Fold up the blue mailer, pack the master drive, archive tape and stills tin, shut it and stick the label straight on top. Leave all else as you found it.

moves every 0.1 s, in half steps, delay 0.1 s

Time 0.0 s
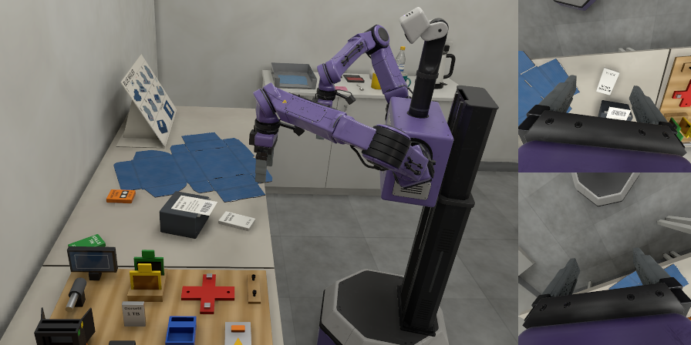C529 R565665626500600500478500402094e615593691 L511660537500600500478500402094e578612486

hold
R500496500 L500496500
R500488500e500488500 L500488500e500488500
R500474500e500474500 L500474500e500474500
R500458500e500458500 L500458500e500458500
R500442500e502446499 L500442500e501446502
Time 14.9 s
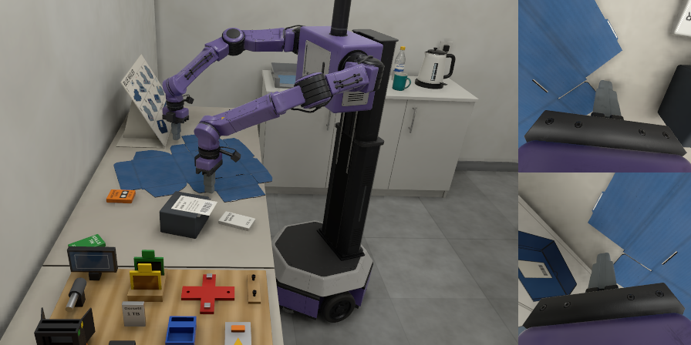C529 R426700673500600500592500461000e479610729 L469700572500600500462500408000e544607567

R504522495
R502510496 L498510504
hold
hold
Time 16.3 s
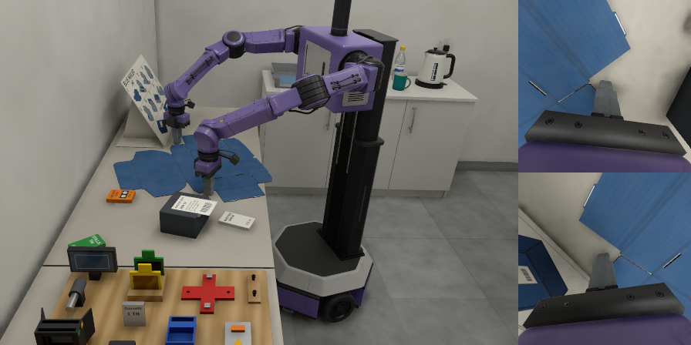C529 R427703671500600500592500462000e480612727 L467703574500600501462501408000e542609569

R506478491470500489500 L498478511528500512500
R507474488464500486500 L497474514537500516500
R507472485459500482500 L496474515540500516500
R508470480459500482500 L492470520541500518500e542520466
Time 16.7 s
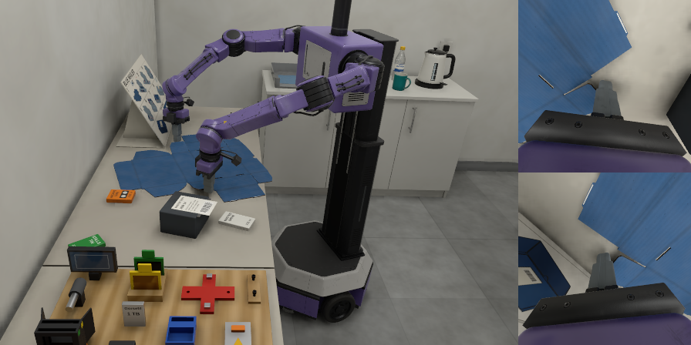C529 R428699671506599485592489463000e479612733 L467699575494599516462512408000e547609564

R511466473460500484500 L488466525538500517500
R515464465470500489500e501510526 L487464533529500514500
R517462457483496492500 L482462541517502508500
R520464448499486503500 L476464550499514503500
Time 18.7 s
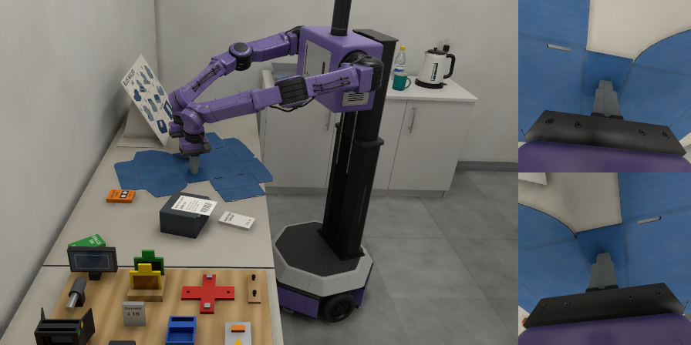C529 R439700638503600494592499538000e488619703 L452700606497600507408500461000e530615587

hold
hold
hold
R506474505e485484527 L508476502499500498540
R512446511500498500500 L518448505499500498540
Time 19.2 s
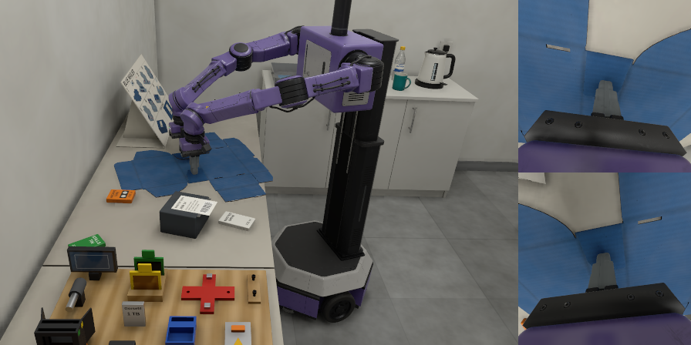C529 R439700638503600494592500538000e488619703 L452700606497600507408500461013e530615587

R520410515501498502500 L527412508499500498540e520440455
R534390521504498502500 L534390511496498498530
R566400525508500504500 L536406514492498496500
R597426528513500505500e482418563 L536438517488500493500
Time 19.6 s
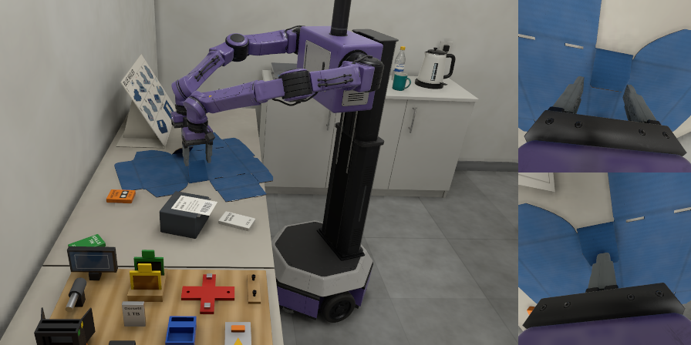C529 R443686640502600495592500539000e483608713 L456686608498600505408500461070e533605580

R625466531 L531480525489500495500
R640498528 L527512535
R649524526e495466539 L522536550
R653540526e496482527 L520552561
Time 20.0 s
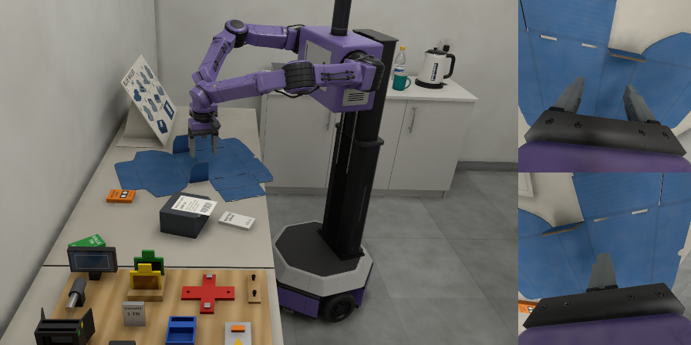C529 R462683644499600500592501539000e481599721 L461685612500600500408500461070e533601581

R653550529e498490518 L515562565e482532527
R652556534e500492510 L512568557e482534527
R649556541e501494504 L508566543e486542526
R645554546e500498500 L506562527
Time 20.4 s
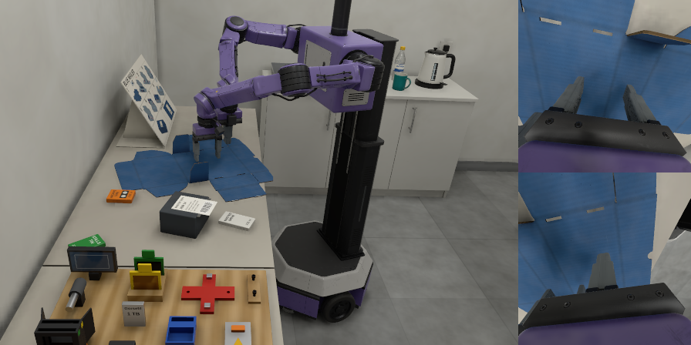C529 R482689648499600500592501539000e481598723 L463694620500600500408500461070e531605584

R638550549e501500494 L504552517
R623546549e500506493 L503542508
R595544539 L502534503
R565544528 L500528500
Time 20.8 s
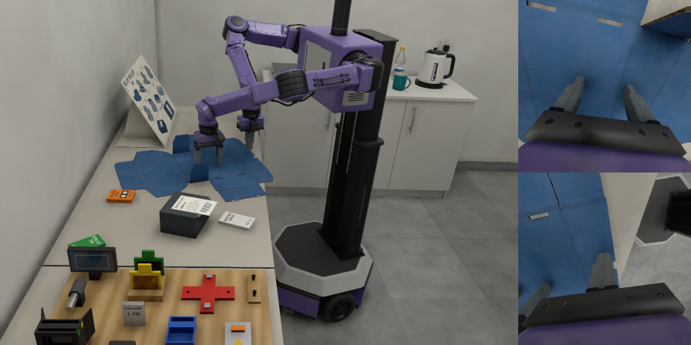C529 R502697655499600500592501539000e481597723 L463701623500600500408500461070e530610587

R535538515 L500522500
R511532505 L500522500
R491522497
R477512491
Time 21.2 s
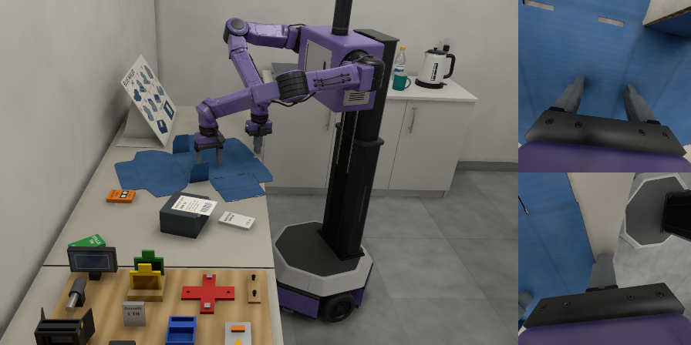C529 R509702657500600500592500539000e481600721 L463702623500600500408500461070e530611587

R473506489
R472502488
R476500490
R483496492
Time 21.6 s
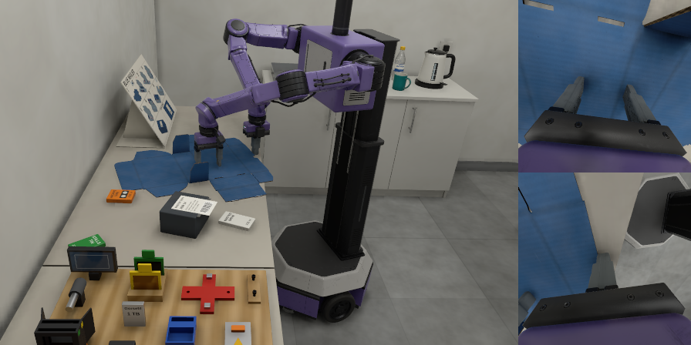C529 R507703657501600500592499539000e481601720 L463702623500600500408500461070e529611588

R483492492
R483488492
R485484493
R485480493e500490507
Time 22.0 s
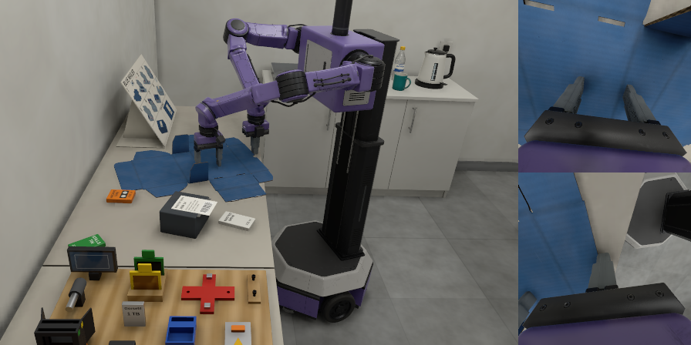C529 R506702657501600501592499539000e481600721 L463702623500600500408500461070e529611588

R483474492e499488513
R480468492498500504500
R475462488497500507500
R470456484495500511500
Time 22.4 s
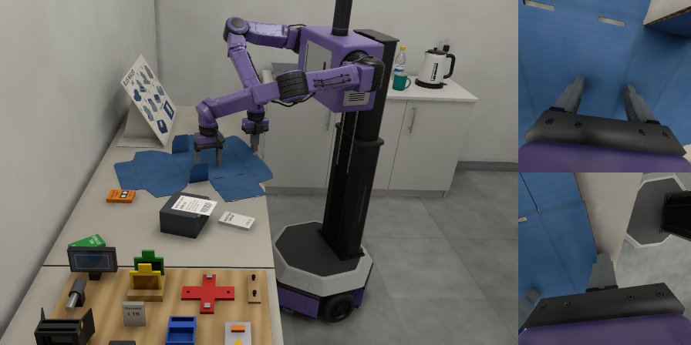C529 R505699656501600501592499539000e481599722 L463702623500600500408500461070e529611587

R460452481492500517500
R450450476490500521500
R439454471486500526500e506464508
R427462468486500529500e507470503
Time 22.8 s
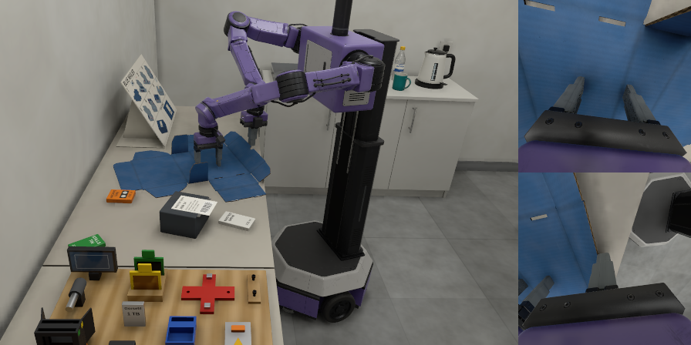C529 R501691654493600497592508539000e482592723 L463702623500600500408500461069e529611588

R419476463485500532500e504482499
R412490461487500533500e503492493
R414506462487502533500
R417516464485502532500
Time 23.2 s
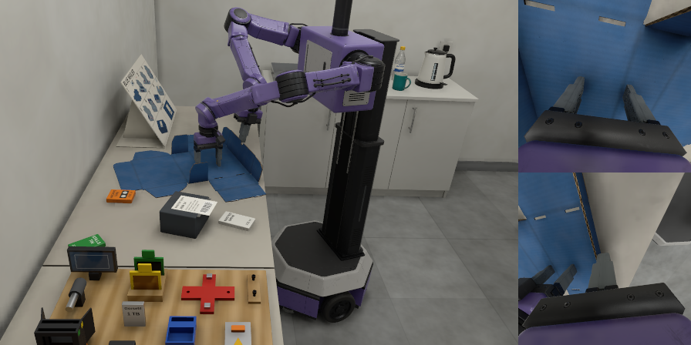C529 R490688649477597491589525538000e482590723 L463702623500600500408500461069e529611587

R425532469487502531500
R430542473488500528500
R444550478492500520500e496538481
R455552484
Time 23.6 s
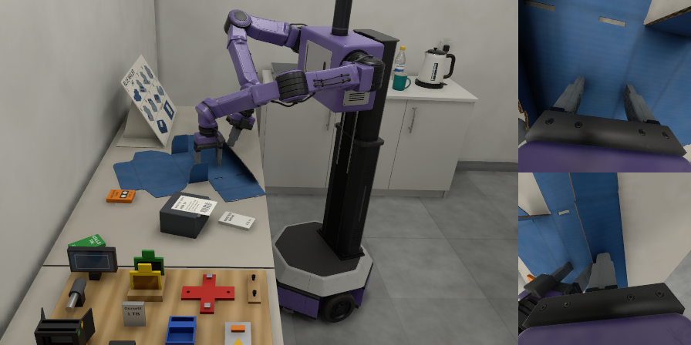C529 R480692645463591484584541535000e482593719 L463702623500600500408500461069e529611587

R469546490
R478538493
R482534495
hold
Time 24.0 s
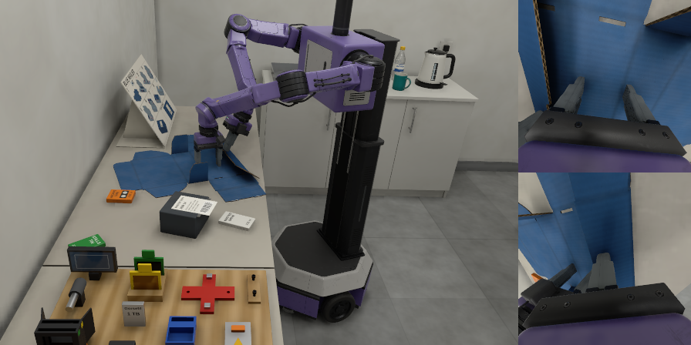C529 R477695644460590483583544535000e482596718 L463702623500600500408500461069e529611588

R486528497
hold
hold
hold
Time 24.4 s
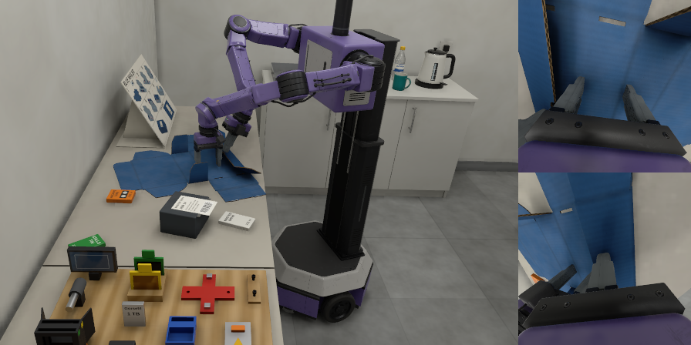C529 R477696644460590483583544535000e482596718 L463702623500600500408500461069e529611588

hold
hold
hold
hold
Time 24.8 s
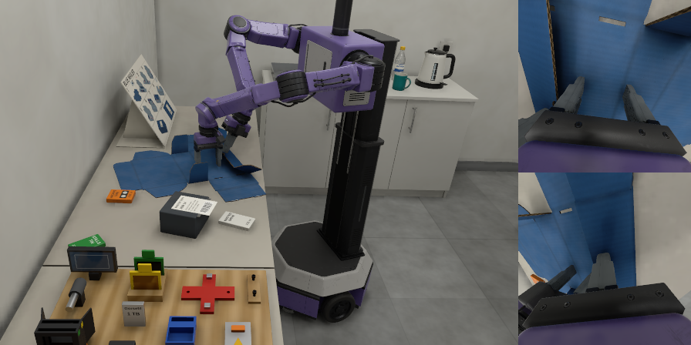C529 R477696643460590483583543535000e482597718 L463702623500600500408500461069e529611588

hold
hold
hold
hold
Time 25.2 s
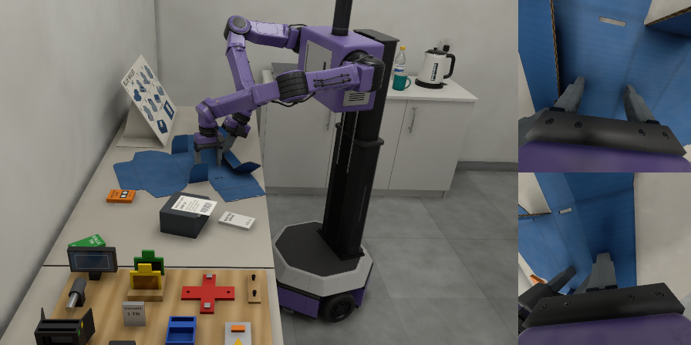C529 R476697643460590483583543535000e482597718 L463702623500600500408500461069e529611588

hold
hold
hold
hold
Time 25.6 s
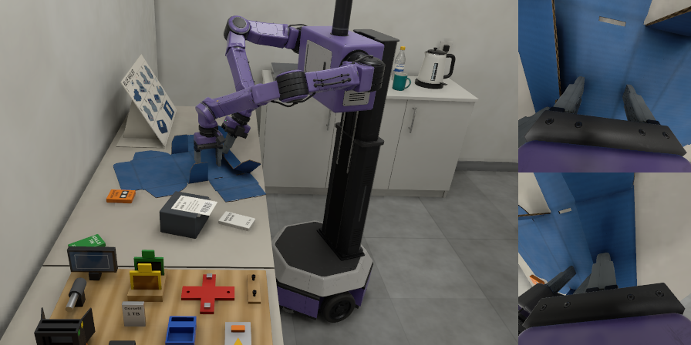C529 R476697643460590483583543535000e482597718 L463702623500600500408500461069e529611587

hold
hold
R497510502
R497500507502498499500
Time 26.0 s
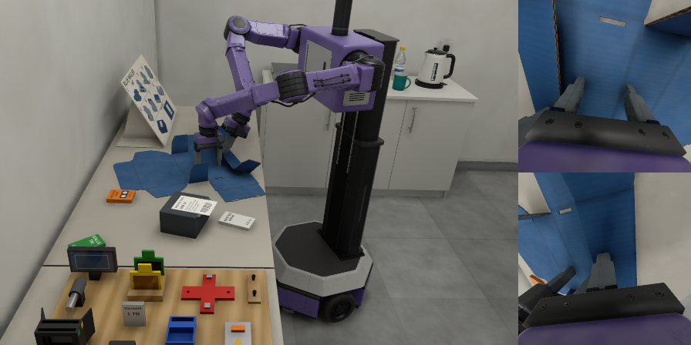C529 R476697643460590483583543535000e482597718 L463702623500600500408500461069e529611587

R500488514
R511470531504498492500
R521456549507500488500
R532456568509500482500e498458564
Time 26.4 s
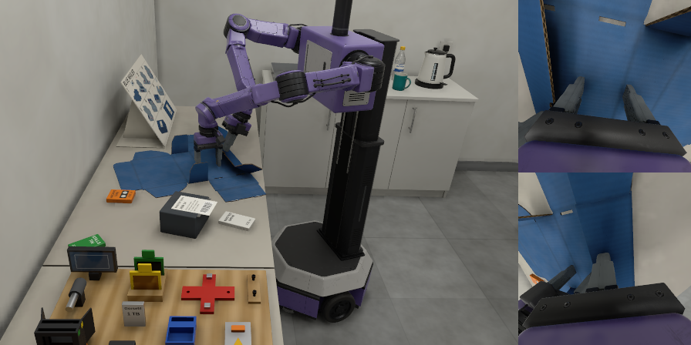C529 R478693647463591483584541537000e482593721 L463702623500600500408500461069e529611587

R538464583510500479500e499464576
R542486597510500479500e499478583
R545508605508500483500e499490583
R538534605507500488500e498506574
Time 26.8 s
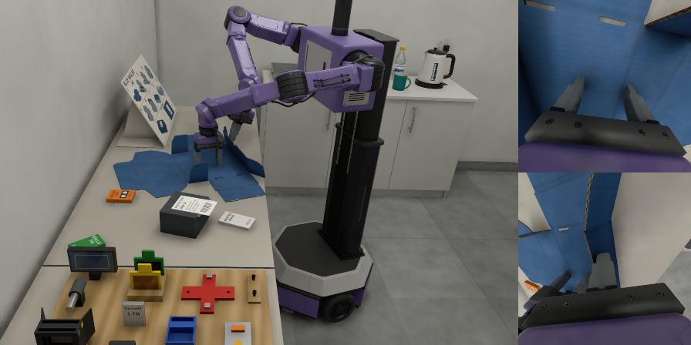C529 R484689660472595487587531538000e482589733 L463702623500600500408500461069e530611587

R526550598e497520567
R511556587e497528560
R496552575
R474538564502500496500
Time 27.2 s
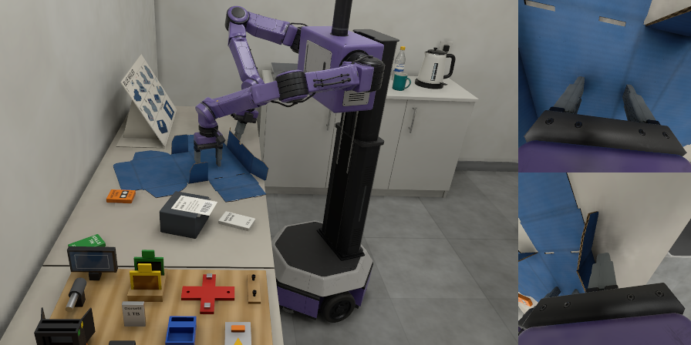C529 R488696674474596489588528539000e481592743 L463702623500600500408500461069e530611587

R452522550
R433510534503500493500
R424504516503502493500
R422502495504500492500e501500504
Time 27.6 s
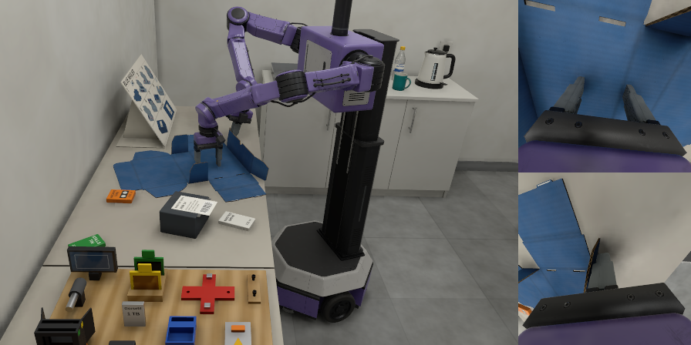C529 R481699680476597489588526539000e482593749 L463702623500600500408500461069e529611587

R424502477505500489500
R433502459505500487500
R444502446506500484500
R460502435505500482500
